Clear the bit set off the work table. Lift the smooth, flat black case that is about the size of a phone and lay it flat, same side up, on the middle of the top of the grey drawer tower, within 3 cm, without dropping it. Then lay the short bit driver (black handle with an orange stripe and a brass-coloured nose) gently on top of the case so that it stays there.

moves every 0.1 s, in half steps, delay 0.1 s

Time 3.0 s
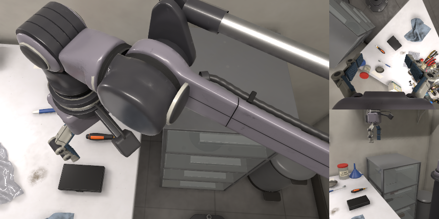C563 R481604291501600500426500432106

hold
R497504499500498500500
R493510500500494500500
R484522500500488500500
R472534500500480500500
R462548499500474500500
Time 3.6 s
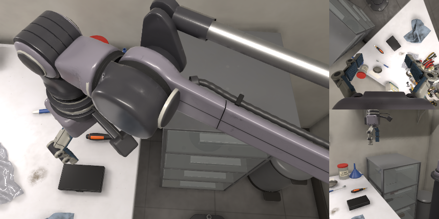C563 R478607291501600500431500428106

R453558499500468500500
R449564500500464500500
R448566498500464500500
R449566500501464502500
R447564501501462502500
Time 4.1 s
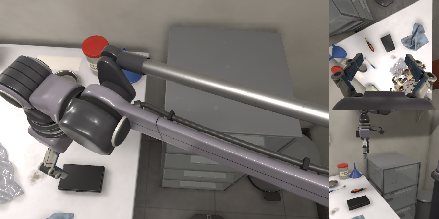C563 R465624291501600500457500409106

R446566499500462500500
R449568500498464501500
R453578499498468501500
R460592498501472502500
R474600499501482502500
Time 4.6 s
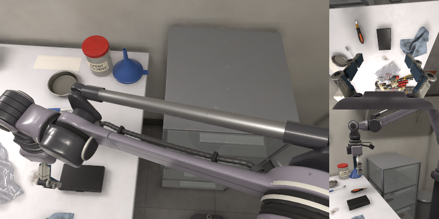C563 R452642291500600500488500401106

R489604502500492500500
R497606502
R498606501
R500594500
R500580500
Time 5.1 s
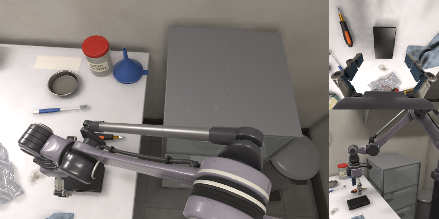C563 R449674290500600500497500400106

R500558500
R500536500
R500518500
R500506500
hold
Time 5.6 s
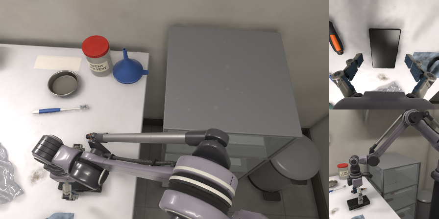C563 R449686290500600500496500400106

hold
R500506500
R500514500500500500495
R502520499
R502524499500502500494
R502520499
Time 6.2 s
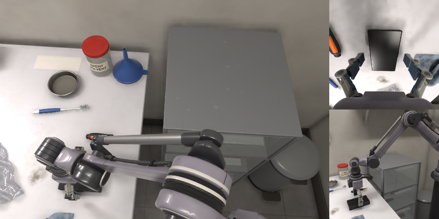C563 R449688290500600500496500400100

R500514500
hold
R500502500
R502500499500500500460
R500500500500500500460
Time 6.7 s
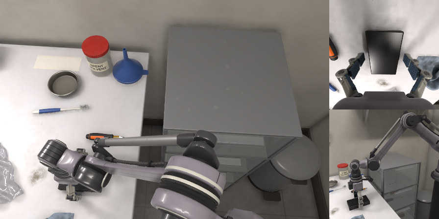C563 R449692290500600500495500400097

R500500500500500500460
R500500500500500500490
R500500500500500500490
R500500500500500500490
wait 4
R500490500
R500476500
R500456500
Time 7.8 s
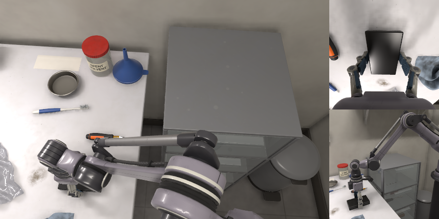C563 R449691290500600500495500400077

R500436500
R504416502
R509402504
R520398511
R530402520
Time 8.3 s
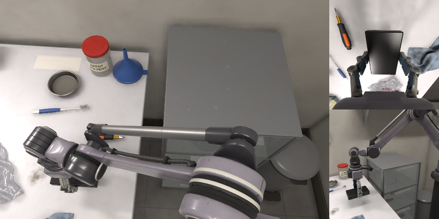C563 R450675291500600500495500400077

R543412531
R556422537
R568438546
R579454553
R584470558
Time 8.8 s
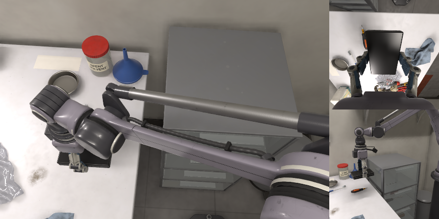C563 R463649300500600500495500400077

R587482558
R588492560
R588498560
R590500559
R590500559
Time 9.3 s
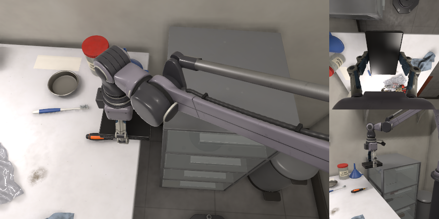C563 R487644316500600499496499400077

R588500560
R588500560502500499500
R588498560
R588498560
R591500561
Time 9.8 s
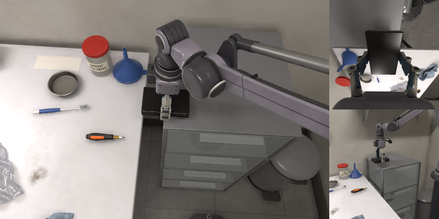C563 R509644331499600500496500400077

R590500559
R588498560
R588498560
R590500559
R588504560
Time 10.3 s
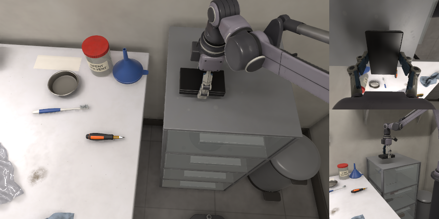C563 R537644349499600499496499400077

R583516556
R573528550
R552538534
R530540520
R512532509
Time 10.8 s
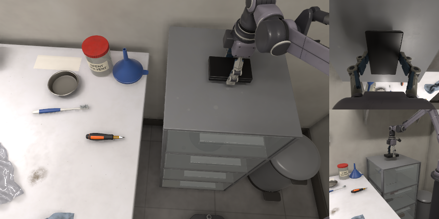C563 R556649362499600499496499400077

R504522502
R500510500
hold
hold
hold
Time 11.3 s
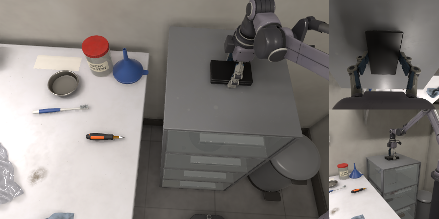C563 R559655364500600500496500400077

R500500500
R500504500
R500506500
R500506500
R500506500
R500504500
R500498500
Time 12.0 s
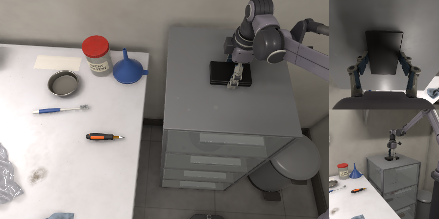C563 R559657364500600499496499400077

hold
hold
R500500500
hold
hold
R500500500500500500521
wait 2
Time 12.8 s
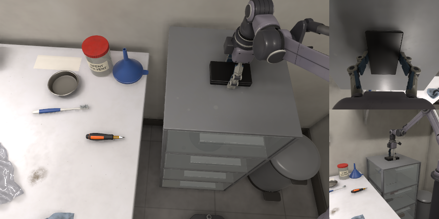C563 R559657364500600500496500400077

hold
hold
hold
R500490500
R499476498
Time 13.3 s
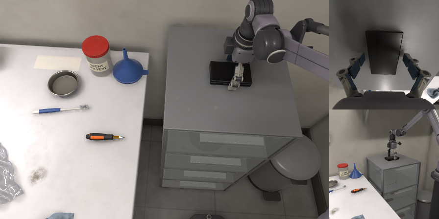C563 R559657364500600500496500400098

R496456498
R488440495500498500497
R463438484
R436444473500498500493
R414466464
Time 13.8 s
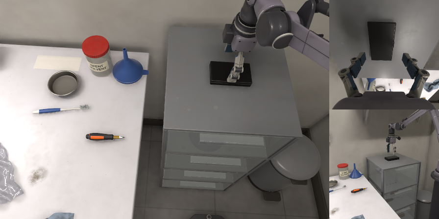C563 R553643361500600500497500400093

R404488461500500500496
R399498461500498500500
R401500460500498500496
R400500459
R400500459499498503497
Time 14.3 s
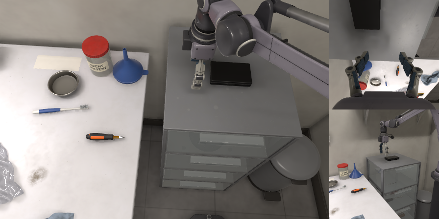C563 R526640351501600500498500400082

R398502460
R398502460500498500496
R401500460500498500500
R401500460498498501496
R401500460
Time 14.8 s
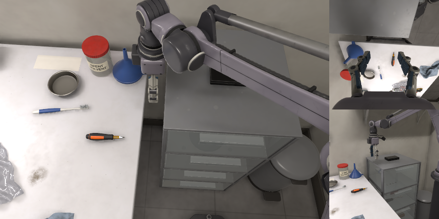C563 R499640340501600500499500400071

R400504459499498503496
R403512459
R405524460500498500497
R410542464500498500500
R419558468
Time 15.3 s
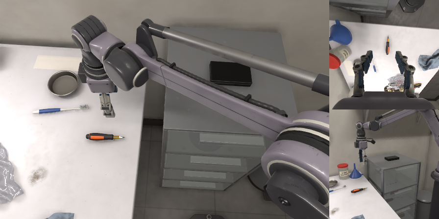C563 R474643330501600500501500400063

R434576474
R449588479499498503497
R467596487
R480598493500500500500
R489588497
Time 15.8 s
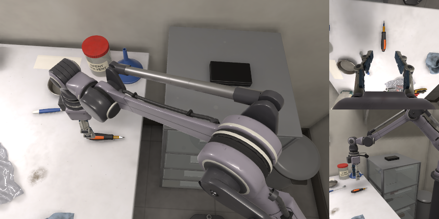C563 R457667323500600500502500400060

R497572499
R500550500
R500530500
R500514500
hold
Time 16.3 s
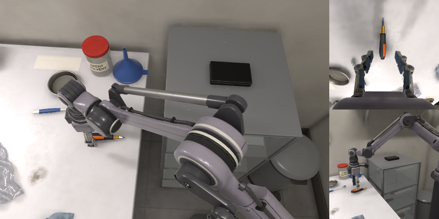C563 R456682322500600500502500400060

hold
hold
R501508502500500500497
R502518503500500500490
R503526505
R505532504
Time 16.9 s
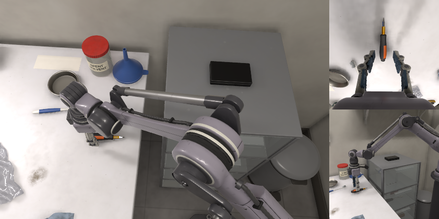C563 R457685323500600500502500400050

R504528502
R501518502
hold
R500502500500500500503
R500500500500500500460
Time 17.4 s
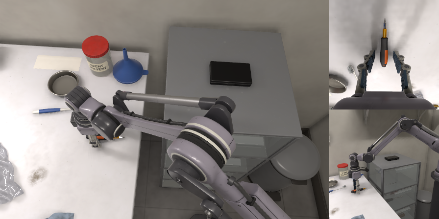C563 R457690323500600500502500400050

R500500500500500500460
R500500500500500500460
R500500500500500500469
hold
hold
hold
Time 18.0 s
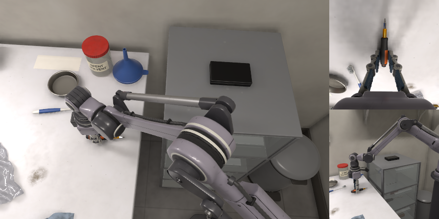C563 R457690323500600500502500400020

hold
R500490500
R500478500
R500458500
R500436500
R503416501
R508404502
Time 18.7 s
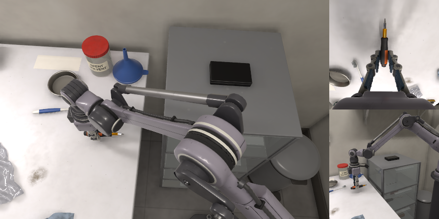C563 R457683324500600500502500400020

R518398508
R528398512
R541406515
R554414522500502500500
R568426530
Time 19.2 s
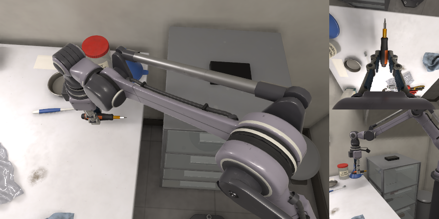C563 R462656325500600500502500400020

R578440536
R587456538500502500500
R592468539
R597480541
R598490542501502497500
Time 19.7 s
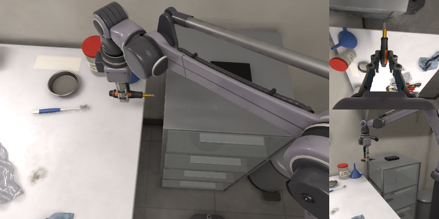C563 R485638335499600500500500400020

R598498542
R598500542502502499500
R597500541500502500500
R597500541
R598500542501502497500
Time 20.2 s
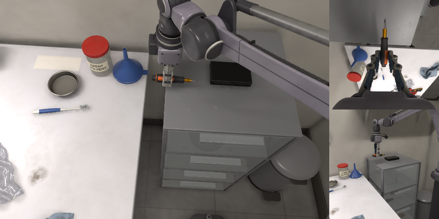C563 R510637346500600500499500400020

R598500542
R597502543500502500500
R596504542500502500500
R592516539
R580528535502502499500
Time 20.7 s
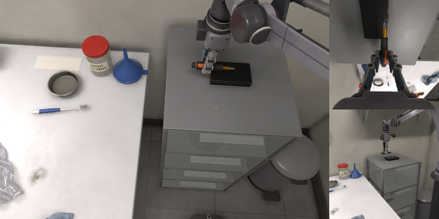C563 R539638359499600499497499400020

R558538524
R534542515
R514532508
R504522502
hold
